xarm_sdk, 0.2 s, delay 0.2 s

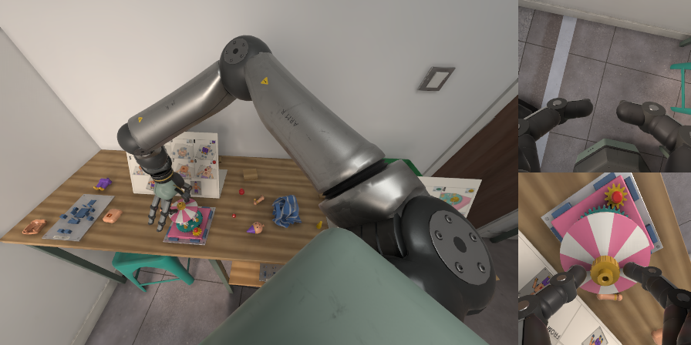R 568 -40 145, -1 0 -100, -37 93 0, 36, tips 0 -27 145, 23 102 130, 0 26 147, -23 100 131. L 275 599 72, 26 36 -89, 82 -58 1, 20, tips 0 20 129, 23 -103 129, 0 -18 130, -23 -103 129. Base. Head -38 46. Camera 117 -46 676, 55 -43 -72, -62 -79 0
right.set_servo_cartesian([567.6, -40.1, 145.3, 180.0, -0.5, -158.3])
right.set_gripper_position(241)
right.move_thumb(0.0, -27.4, 144.9)
right.move_index(23.0, 102.0, 129.8)
right.move_middle(0.0, 26.1, 146.7)
right.move_ring(-23.0, 100.4, 130.7)
left.set_servo_cartesian([274.7, 598.8, 71.7, 179.6, -26.7, 54.8])
left.set_gripper_position(136)
left.move_thumb(0.0, 19.9, 128.7)
left.move_index(23.0, -102.5, 129.1)
left.move_middle(0.0, -18.0, 130.5)
left.move_ring(-23.0, -102.7, 128.7)
base.move(0.0, 0.0, 0.0)
head.move(-38.0, 46.0)

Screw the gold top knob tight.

right.set_servo_cartesian([568.2, -39.8, 145.3, 180.0, -0.6, -158.5])
right.set_gripper_position(208)
right.move_thumb(0.0, -23.9, 144.9)
right.move_index(23.0, 102.0, 130.1)
right.move_middle(0.0, 22.5, 146.7)
right.move_ring(-23.0, 102.2, 129.5)
left.set_servo_cartesian([274.8, 598.5, 71.7, 179.6, -26.7, 54.8])
left.set_gripper_position(139)
left.move_thumb(0.0, 20.6, 128.8)
left.move_index(23.0, -102.1, 129.7)
left.move_middle(0.0, -18.3, 130.4)
left.move_ring(-23.0, -102.8, 128.6)
head.move(-37.8, 46.0)
